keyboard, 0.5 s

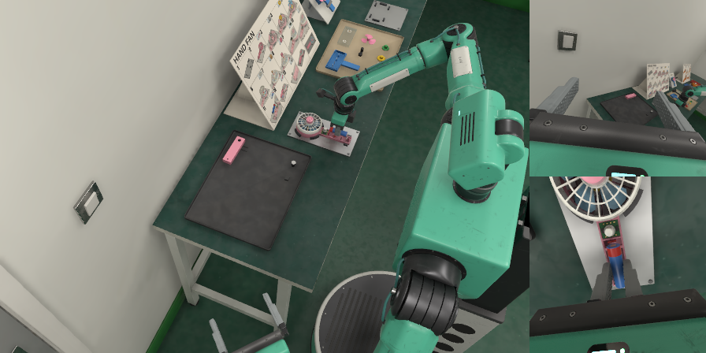R 283 1474 1150, 1 100 0, 40 -1 92, 17. L -38 1050 342, -41 7 91, 90 -13 41, 110. Base. Camera 1526, 1 84 54, 100 -1 0

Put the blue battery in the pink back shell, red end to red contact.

R> f3 s3 q1 x16
